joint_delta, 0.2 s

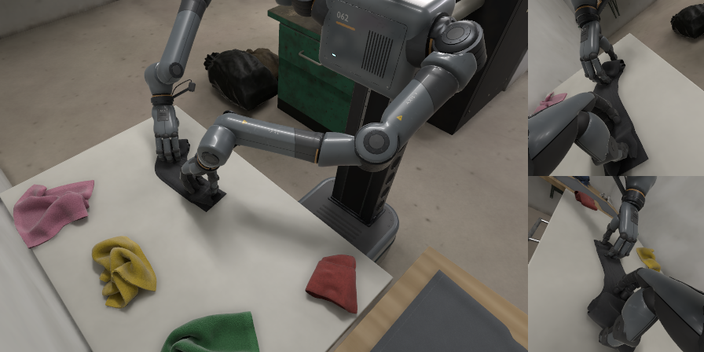R joints 57 88 -83 103 126 -27 -52, 535 -333 143, 4 5 -100, 63 78 7, 65, tips 17 6 124, 27 88 125, 6 88 125, -16 85 121. L joints 61 11 -62 70 67 -62 -19, 566 -145 146, -2 14 -99, -16 98 14, 34, tips 17 -21 124, 26 -73 124, 6 -72 124, -15 -73 121. Torso joints 637. Base. Camera 941 459 953, -48 -47 -74, -71 71 0

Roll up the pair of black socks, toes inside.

R493500507495514497486490t500504500i499494500m500495500r500496500 L501498500496501500499501t500500500i500499501m500500500r500499500
